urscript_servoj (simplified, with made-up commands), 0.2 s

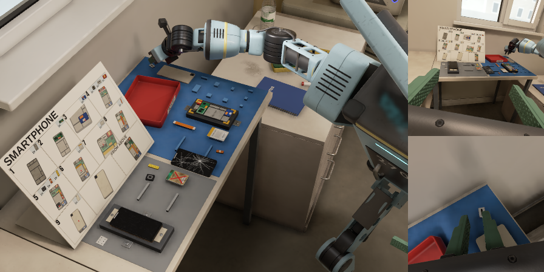R joints -21 64 65 70 -139 60 51, 209 -937 57, 7 -70 -71, -100 -10 0, 21. L joints 54 29 -2 135 -81 68 -29, 411 107 252, 17 -98 -7, -98 -16 -9, 110. Torso joints 315. Base. Camera 986 257 1081, -45 -54 -71, -76 65 -1
right: servoj([-0.3738, 1.1157, 1.1268, 1.2297, -2.4292, 1.0450, 0.8818])
right: rq_move(207)
left: servoj([0.9469, 0.5022, -0.0305, 2.3492, -1.4148, 1.1926, -0.5110])
left: rq_move(0)
set_torso([0.315])
set_base([0.000, 0.000, 0.0000])

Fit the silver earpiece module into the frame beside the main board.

right: servoj([-0.3288, 1.1894, 1.0420, 1.0558, -2.3886, 0.9669, 0.8641])
set_base([0.000, 0.000, 0.0003])
